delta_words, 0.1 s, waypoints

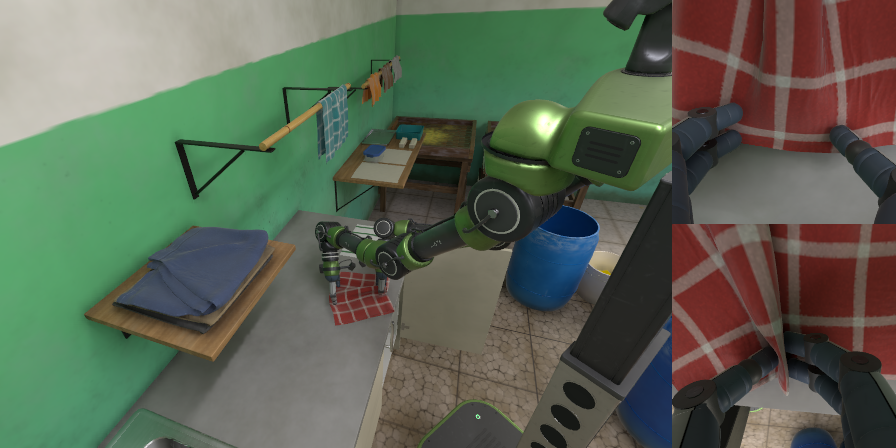R 117 912 913, -5 100 1, 14 0 99, 0, tips 0 -12 145, 12 5 146, -12 7 145. L -53 910 908, 5 100 1, -2 1 -100, 68, tips 0 45 145, 12 -40 147, -12 -41 146. Base. Camera 1838, -3 56 83, 100 5 0

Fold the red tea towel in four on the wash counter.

R right 1 down 3 tipaway 0 close 1t500522488i500482491m500485493 L right 2 down 4 near 4 ccw 2 open 8t500501500i500498500m500490500 B500500500
